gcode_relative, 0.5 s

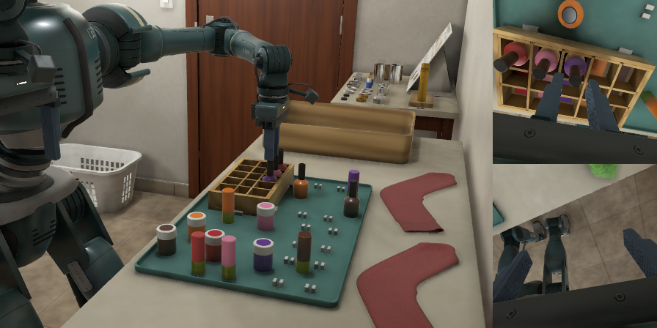R 310 -301 270, 0 0 -100, 0 -100 0, 110. L 378 337 112, 0 0 -100, 17 -99 0, 28. Base. Camera 886 -786 520, -43 84 -33, 89 46 2

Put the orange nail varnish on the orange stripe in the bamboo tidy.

T2 G91 G1 X55.6 Y28.8 Z-0.6 A-0.2 B0.4 C0.5 S32.1
